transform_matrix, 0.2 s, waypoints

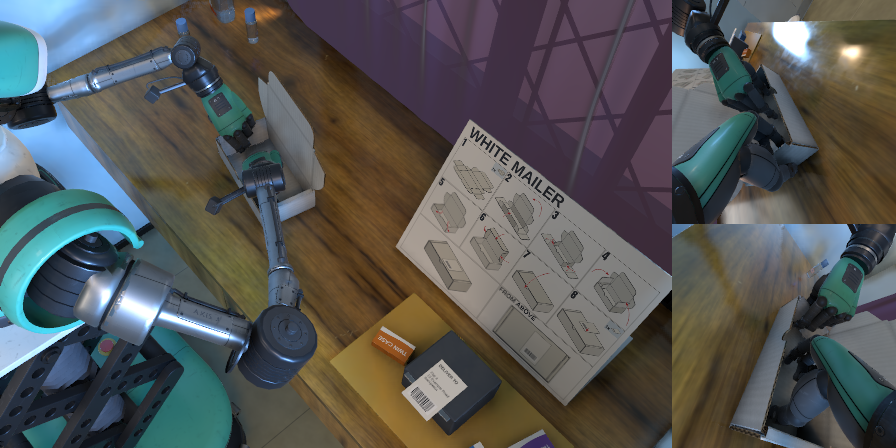R 477 -91 16, 24 -6 -97, 36 93 3, 44, tips 9 6 123, 14 87 125, 6 44 73, -10 40 65, -21 40 58. L 514 40 26, 27 -5 -96, 25 97 2, 10, tips 16 -30 124, 17 -59 124, 6 -49 68, -10 -43 56, -22 -42 51. Base. Camera -27 -786 1185, 39 39 -84, 70 -71 0
right matrix: -0.901 0.362 0.241 0.477 0.358 0.932 -0.063 -0.091 -0.247 0.030 -0.969 0.016; gripper: 0.044; thumb: 0.009 0.006 0.123; index: 0.014 0.087 0.125; middle: 0.006 0.044 0.073; ring: -0.010 0.040 0.065; little: -0.021 0.040 0.058
left matrix: -0.928 0.255 0.271 0.514 0.250 0.967 -0.054 0.040 -0.276 0.018 -0.961 0.026; gripper: 0.010; thumb: 0.016 -0.030 0.124; index: 0.017 -0.059 0.124; middle: 0.006 -0.049 0.068; ring: -0.010 -0.043 0.056; little: -0.022 -0.042 0.051
base: 0.000 0.000 0.000

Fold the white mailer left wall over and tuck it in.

right matrix: -0.904 0.364 0.223 0.475 0.361 0.931 -0.058 -0.095 -0.229 0.028 -0.973 0.000; gripper: 0.042; thumb: 0.015 0.007 0.124; index: 0.015 0.086 0.126; little: -0.021 0.040 0.057
left matrix: -0.930 0.246 0.272 0.514 0.241 0.969 -0.051 0.033 -0.276 0.018 -0.961 0.024; gripper: 0.000; thumb: 0.016 -0.031 0.123; index: 0.016 -0.062 0.124; middle: 0.006 -0.051 0.068; ring: -0.011 -0.043 0.057; little: -0.021 -0.042 0.050
